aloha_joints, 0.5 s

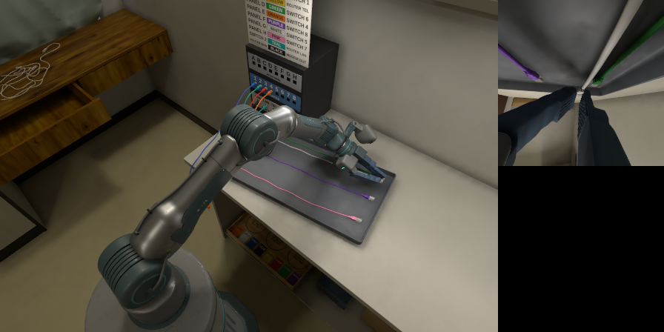R joints 2 62 70 -75 57 135, 776 -223 800, 24 -81 -53, 97 15 20, 9. Torso joints 73. Base. Camera 61 -424 1681, 40 50 -77, 70 -71 -9
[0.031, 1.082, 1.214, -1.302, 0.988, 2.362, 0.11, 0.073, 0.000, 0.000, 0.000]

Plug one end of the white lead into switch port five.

[0.049, 1.067, 1.219, -1.305, 0.978, 2.345, 0.08, 0.073, 0.000, 0.000, 0.000]
